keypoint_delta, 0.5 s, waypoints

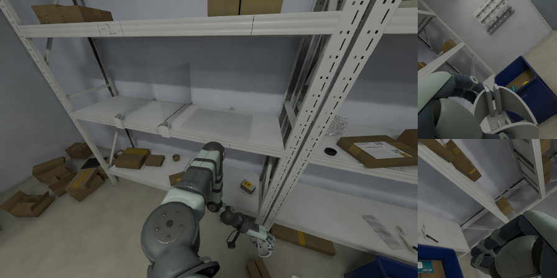R 517 431 -70, 42 89 19, 81 -46 37, 0, tips 12 35 104, 18 42 106, 3 41 105, -10 42 102. L 229 703 219, 37 90 -22, -90 41 15, 44, tips 13 -12 104, 21 -69 105, 4 -66 105, -9 -36 47. Base. Head 65 36. Camera 1552, 0 58 82, 100 0 0

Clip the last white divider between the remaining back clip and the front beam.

R500500503501501499501501499t500504499i500498500m500499500r500501500 L500501502513493497487505502t502464488i496518497m501518495r500500500 B552584607 E499500
